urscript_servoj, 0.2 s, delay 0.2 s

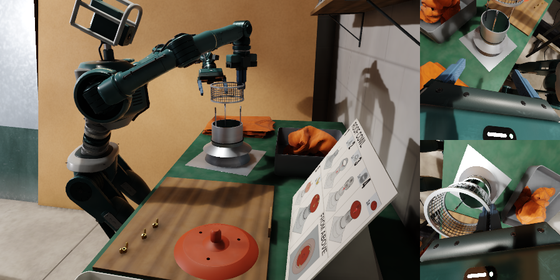R joints 117 8 -100 57 -65 100 -60, 536 -45 1113, 0 0 -100, 95 32 0, 4. L joints 129 63 -124 109 -38 55 -54, 442 173 1056, 11 -71 -69, -99 -15 1, 104. Torso joints 349. Base. Camera 362 -1238 1311, 4 94 -33, 100 -5 -3
servoj([2.0386, 0.1410, -1.7392, 0.9880, -1.1311, 1.7470, -1.0542]) # right
rq_move(246) # right
servoj([2.2522, 1.1036, -2.1627, 1.8981, -0.6617, 0.9529, -0.9399]) # left
rq_move(14) # left
set_torso([0.349])
set_base([0.000, 0.000, 0.0000])

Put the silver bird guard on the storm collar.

servoj([2.0318, 0.1169, -1.7442, 0.9550, -1.1386, 1.7487, -1.0651]) # right
rq_move(255) # right
servoj([2.2515, 1.1043, -2.1624, 1.8980, -0.6609, 0.9530, -0.9410]) # left
set_base([0.000, 0.000, 0.0002])
